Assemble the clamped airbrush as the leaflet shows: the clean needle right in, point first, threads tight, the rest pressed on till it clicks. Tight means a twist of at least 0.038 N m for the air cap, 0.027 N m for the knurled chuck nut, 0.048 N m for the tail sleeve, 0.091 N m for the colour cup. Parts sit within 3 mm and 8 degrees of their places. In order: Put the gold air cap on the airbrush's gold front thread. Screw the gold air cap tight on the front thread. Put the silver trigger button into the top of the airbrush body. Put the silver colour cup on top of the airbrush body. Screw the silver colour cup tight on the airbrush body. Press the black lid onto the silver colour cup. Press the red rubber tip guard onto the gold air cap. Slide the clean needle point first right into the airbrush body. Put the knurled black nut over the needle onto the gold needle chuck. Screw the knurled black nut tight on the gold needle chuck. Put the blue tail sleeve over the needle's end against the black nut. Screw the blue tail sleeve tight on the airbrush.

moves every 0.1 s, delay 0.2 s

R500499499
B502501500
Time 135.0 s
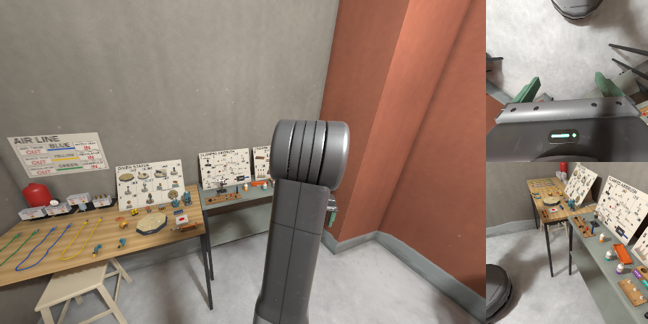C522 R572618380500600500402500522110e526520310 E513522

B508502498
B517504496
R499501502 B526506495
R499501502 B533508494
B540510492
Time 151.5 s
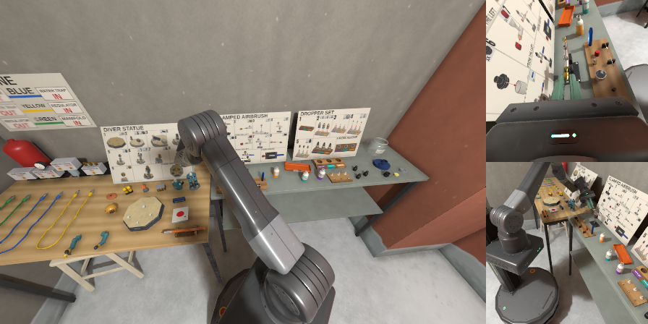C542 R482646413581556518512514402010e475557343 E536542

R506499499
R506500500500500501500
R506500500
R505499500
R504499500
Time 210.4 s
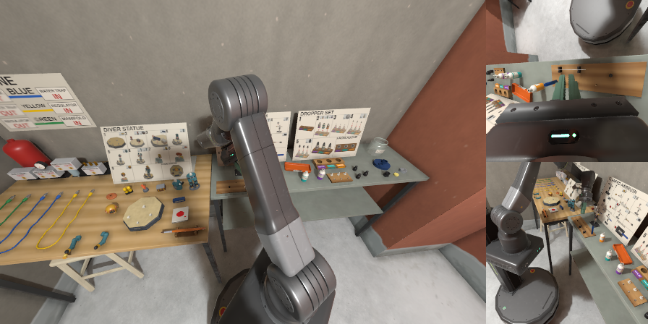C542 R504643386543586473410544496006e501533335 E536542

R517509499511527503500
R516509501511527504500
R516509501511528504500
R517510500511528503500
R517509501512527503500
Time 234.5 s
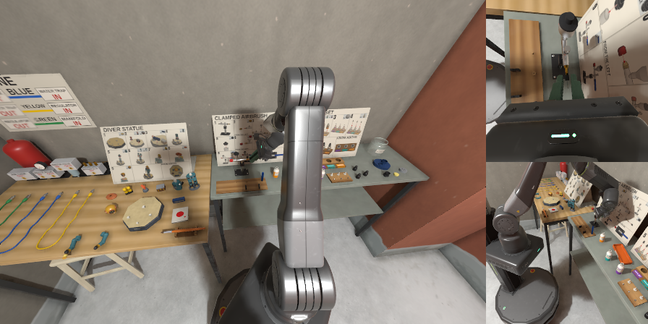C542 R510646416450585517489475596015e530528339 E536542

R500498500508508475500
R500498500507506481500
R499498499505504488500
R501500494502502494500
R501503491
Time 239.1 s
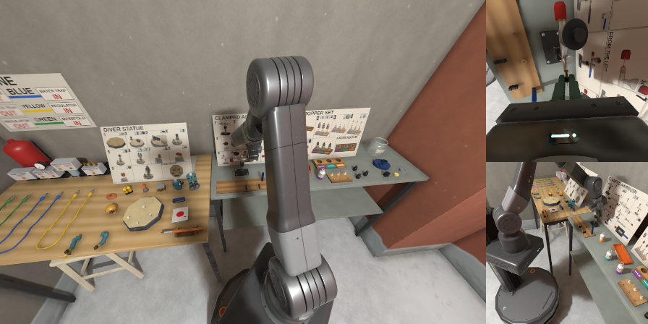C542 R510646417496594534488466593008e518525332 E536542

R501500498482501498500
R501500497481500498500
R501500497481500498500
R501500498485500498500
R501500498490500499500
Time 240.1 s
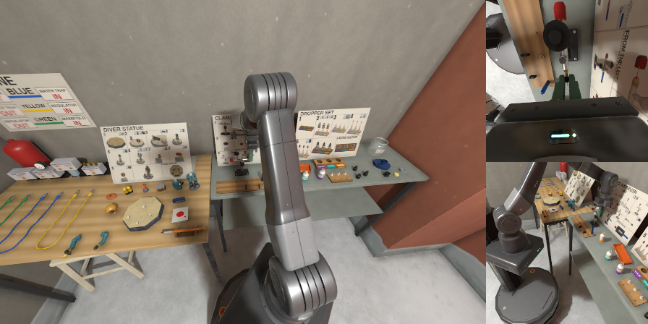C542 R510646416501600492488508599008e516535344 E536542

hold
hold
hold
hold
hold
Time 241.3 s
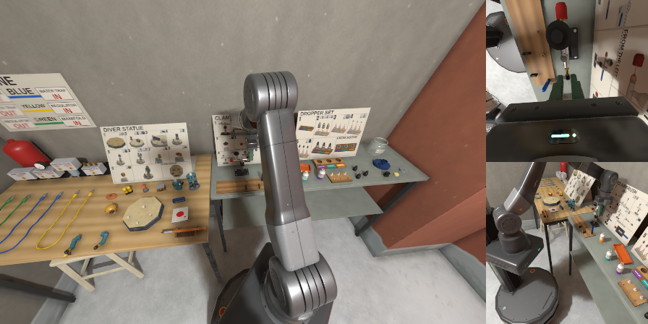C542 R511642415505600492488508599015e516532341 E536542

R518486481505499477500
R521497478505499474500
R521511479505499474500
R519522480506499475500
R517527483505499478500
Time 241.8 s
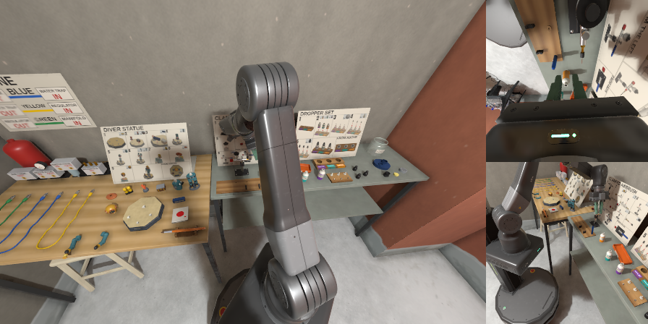C542 R520636407543590501489504599021e510529334 E536542

R514526486504499482500
R510520490503499488500
R506512494502499494500
R503505496500500497500
R501501498500500499500
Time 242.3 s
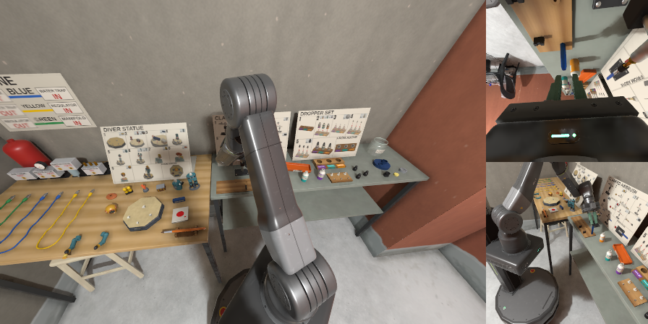C542 R528649399569571509488500599021e503536340 E536542

hold
hold
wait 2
R501500500
hold
hold
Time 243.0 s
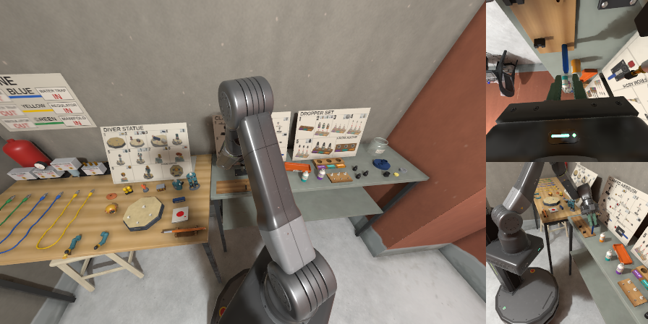C542 R528649399570570509487500599021e502536340 E536542

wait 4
R501502499
R501505498
R501509498
R500512499499501500500
R500512499
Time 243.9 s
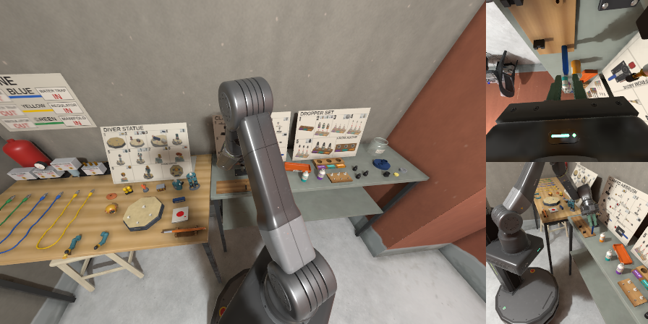C542 R528651399570570509487500599021e502537342 E536542

R501510499500500501500
R501507499
R501503499
R500501499
hold
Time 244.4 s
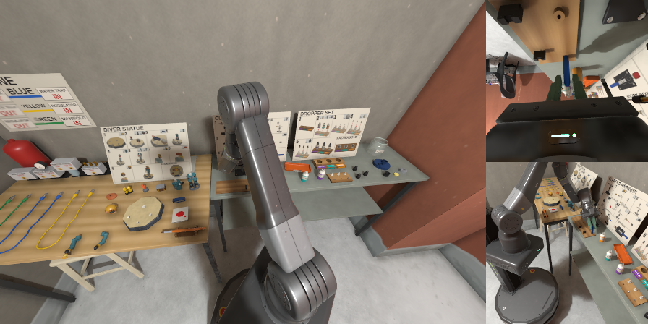C542 R528657399570571508488500599021e501540344 E536542

hold
R500499500500500500480
hold
hold
hold
hold
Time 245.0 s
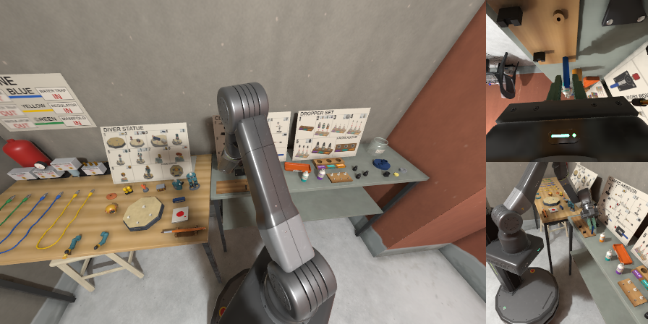C542 R528657399570571508488500599021e501540345 E536542

hold
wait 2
R501496499
R501493499500500501500
R501490499500499505500
R502489500500499509500
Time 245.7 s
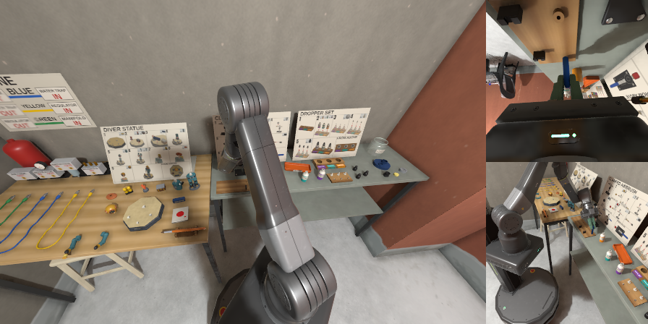C542 R528656399570571508488500599012e501539344 E536542

R503489501500499516500
R503491502500498522500
R503493502500497526500
R503495502500497528500
R504495503500498529500
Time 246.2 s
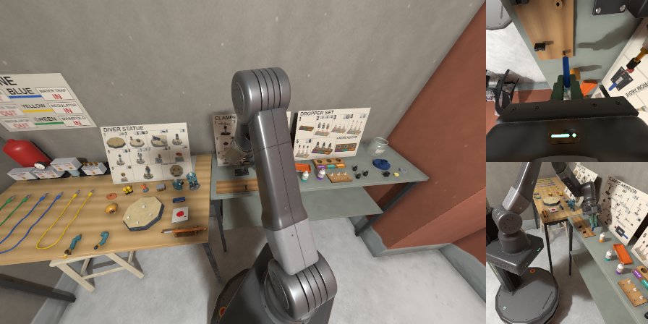C542 R529651400542590510485496599012e513529336 E536542

R504495505500498529500
R503496509500497529500
R502496513500497529500
R501496516500497530500
R501495519500496530500
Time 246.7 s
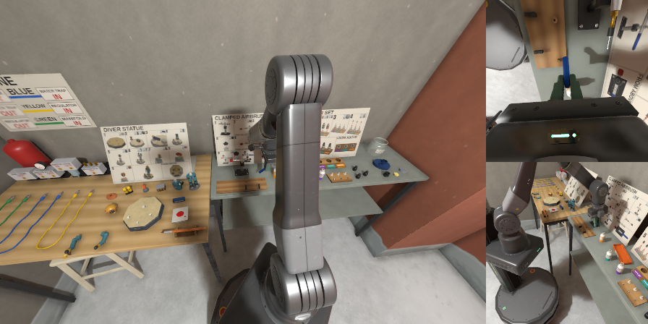C542 R531649405489599510484488598012e529525334 E536542

R501495521500496530500
R501495520500497529500
R498496517500497526500
R495497513500497521500
R490498508500498515500
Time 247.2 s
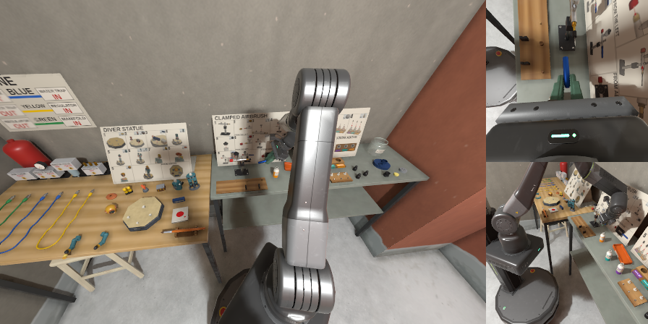C542 R531647416440579508487481597012e545535347 E536542

R487498503500499509500
R485498499500500504500
R486499497
R490500497
R494500498
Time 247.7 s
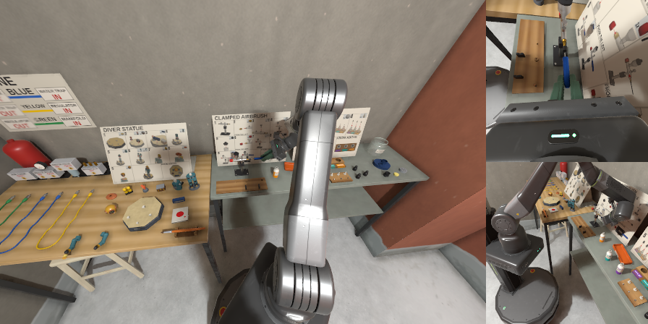C542 R524646418428569506488479597012e547539351 E536542

hold
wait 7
R499498499
R498498499500499500500
R497498498
R496499498
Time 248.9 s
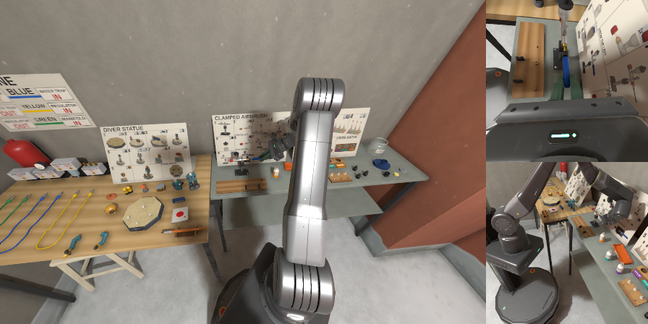C542 R522646418428569506488479597012e546539351 E536542

R495499498
R493499498
R491499498
R490499498
R491499497
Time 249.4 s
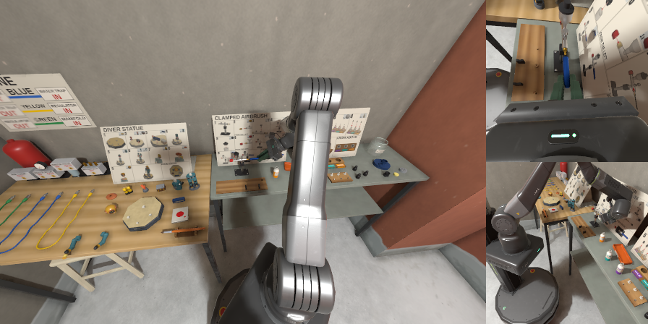C542 R519646417428569505487479597012e544538350 E536542

R492499497
R494499498
R497499499
R498499499
hold
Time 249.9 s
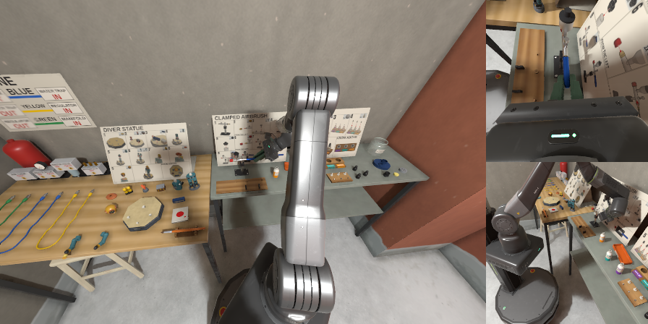C542 R515646417428569506488479597012e542537350 E536542

hold
R498499499500500500515
R498499499500500500507
hold
hold
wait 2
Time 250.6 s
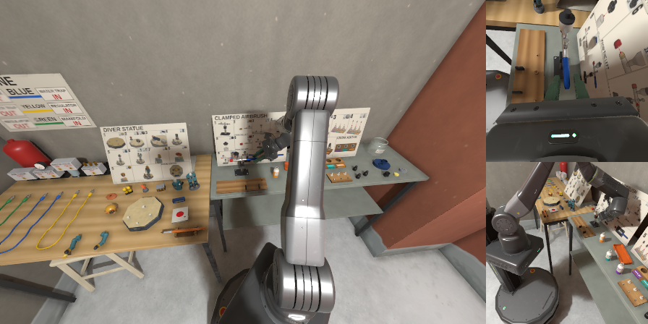C542 R515646417428569505488479597018e542537350 E536542

hold
hold
R500499498501501496500
R498499498503503491500
R495499498505505484500
R494499498506507478500
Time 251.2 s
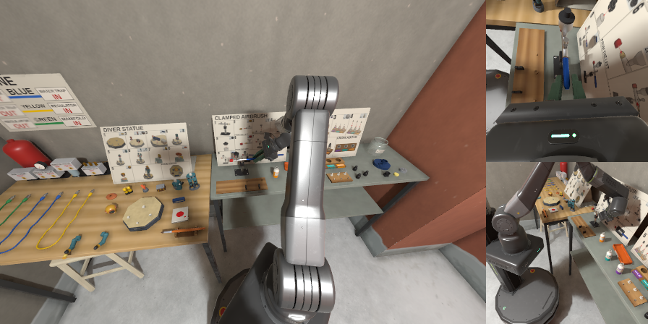C542 R515646417431572507488479597019e540535347 E536542

R494498497507508474500
R494498497508508472500
R494498498508508473500
R494498499508507475500
R494498499507505481500
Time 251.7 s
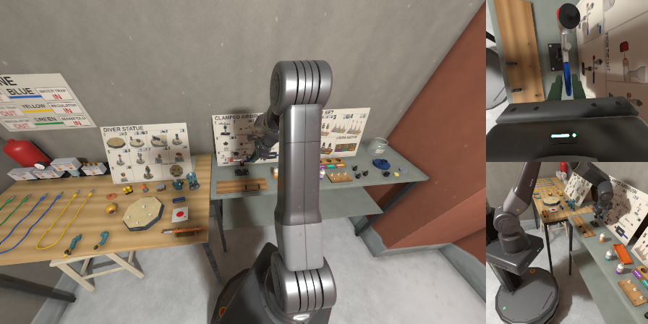C542 R512646416470592525490471595019e524526334 E536542

R496498498505503488500
R499500495502502494500
R501503492501501498500
R501510496
R501518499
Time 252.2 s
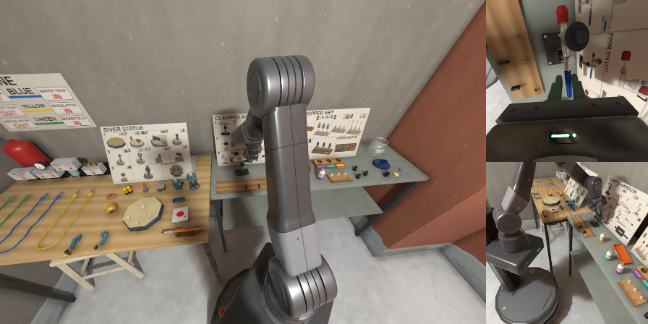C542 R509645415495594534489465593020e518524330 E536542

R501523501
R501523501
R501523501
R501521502498500499507
R501512507
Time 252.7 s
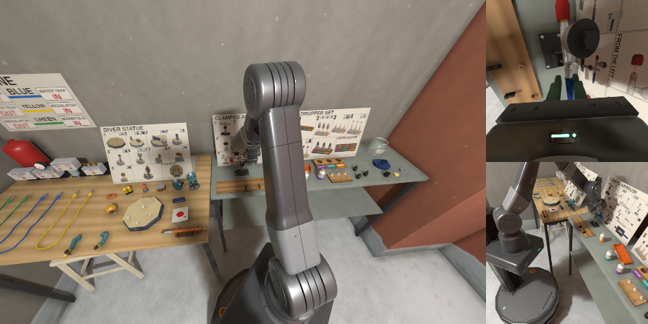C542 R509654418495593535489464593022e515530338 E536542

R500500512
R500488507
R500482499
R501477496
R501476496
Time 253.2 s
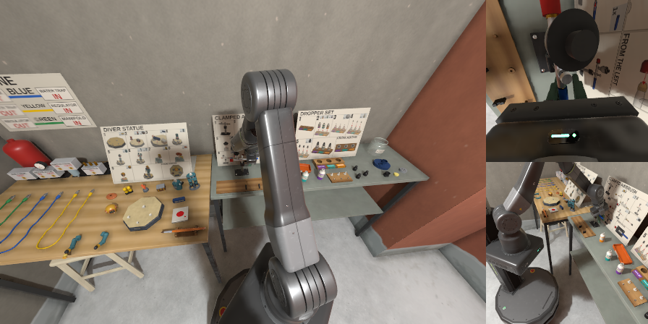C542 R509655421496594534488466593021e515531339 E536542

R500477496
R500479495
R501488490
R502499486
R502510491
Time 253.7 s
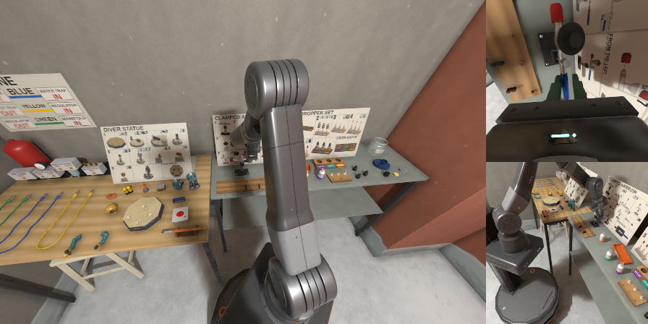C542 R509646417496594534488466593020e517525332 E536542

R501517499
R501523501
R501523501
R501522501499500500507
R501521502
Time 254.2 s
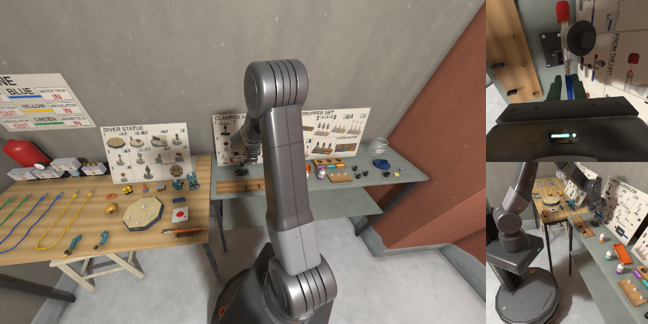C542 R509652417496594535489465593022e516529336 E536542

R500512508
R500500512
R500488507
R500481498
R500477496
